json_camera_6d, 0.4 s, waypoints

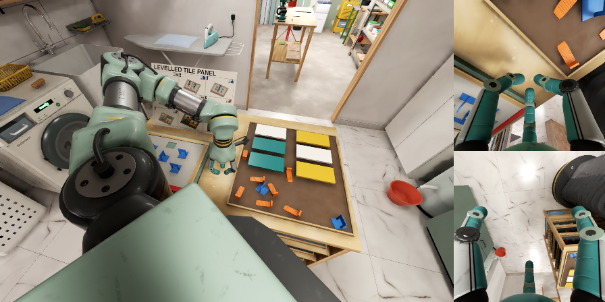R 554 417 137, 0 64 76, -65 -58 49, 142, tips 0 -82 147, 71 41 147, -71 41 147. L -17 70 670, -3 66 75, 84 42 -34, 20, tips 0 17 146, 16 -9 147, -16 -8 146. Base. Head 50 50. Camera 641, 0 -64 -77
{"right": {"position": [0.554, 0.417, 0.137], "rotation": [-0.761, 0.496, -0.418, -0.649, -0.582, 0.490], "gripper": 0.142, "thumb": [0.000, -0.082, 0.147], "index": [0.071, 0.041, 0.147], "middle": [-0.071, 0.041, 0.147]}, "left": {"position": [-0.017, 0.070, 0.670], "rotation": [0.542, -0.619, 0.569, 0.840, 0.425, -0.337], "gripper": 0.020, "thumb": [0.000, 0.017, 0.146], "index": [0.016, -0.009, 0.147], "middle": [-0.016, -0.008, 0.146]}, "base": [0.000, 0.000, 0.000], "head": [0.865, 0.870]}

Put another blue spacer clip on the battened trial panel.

{"right": {"position": [0.555, 0.418, 0.137], "rotation": [-0.761, 0.496, -0.418, -0.649, -0.583, 0.489], "gripper": 0.142, "thumb": [0.000, -0.082, 0.147], "index": [0.071, 0.041, 0.147], "middle": [-0.071, 0.041, 0.147]}, "left": {"position": [0.129, 0.105, 0.648], "rotation": [0.677, -0.559, 0.479, 0.736, 0.518, -0.436], "gripper": 0.019, "thumb": [0.000, 0.017, 0.146], "index": [0.015, -0.009, 0.147], "middle": [-0.015, -0.008, 0.146]}, "base": [0.000, 0.000, 0.000], "head": [0.862, 0.870]}
